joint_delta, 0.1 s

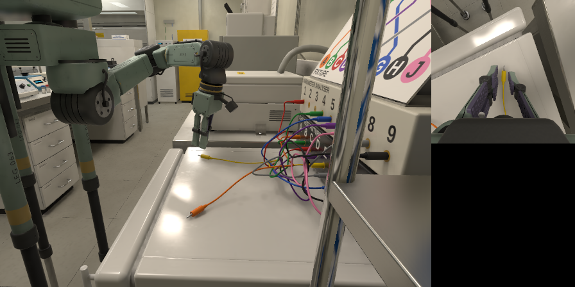R joints -86 104 76 132 -115 -101 153, 506 118 59, -18 7 -98, 35 94 0, 21. Torso joints 617. Base. Camera 638 -609 309, -12 94 -33, 99 13 0

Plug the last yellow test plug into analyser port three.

R505494502499512506502500 B500500500
